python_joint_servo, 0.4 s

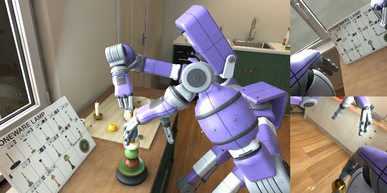R joints 129 31 -72 90 116 -77 -9, 480 5 328, -19 6 -98, 24 97 1, 11, tips 17 28 107, 18 65 108, 6 44 67, -10 42 60. L joints 112 54 -36 109 83 -103 22, 493 230 362, 0 0 -100, -91 42 0, 96, tips 15 12 123, 21 -106 124, 4 -106 125, -13 -107 122. Torso joints 370. Base. Camera 675 669 722, -31 -84 -44, -94 34 3
right.servo_j([2.256, 0.547, -1.260, 1.572, 2.029, -1.347, -0.164])
right.gripper.move(0.011)
right.move_thumb(0.017, 0.028, 0.107)
right.move_index(0.018, 0.065, 0.108)
right.move_middle(0.006, 0.044, 0.067)
right.move_ring(-0.010, 0.042, 0.060)
left.servo_j([1.954, 0.948, -0.624, 1.897, 1.450, -1.792, 0.391])
left.gripper.move(0.096)
left.move_thumb(0.015, 0.012, 0.123)
left.move_index(0.021, -0.106, 0.124)
left.move_middle(0.004, -0.106, 0.125)
left.move_ring(-0.013, -0.107, 0.122)
torso.move(0.370)
base.move(0.000, 0.000, 0.000)

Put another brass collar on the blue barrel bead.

right.servo_j([2.155, 0.511, -1.247, 1.451, 2.135, -1.406, -0.193])
right.gripper.move(0.009)
right.move_thumb(0.018, 0.029, 0.105)
right.move_index(0.018, 0.061, 0.106)
right.move_middle(0.006, 0.044, 0.068)
left.servo_j([1.953, 0.948, -0.625, 1.896, 1.450, -1.792, 0.390])
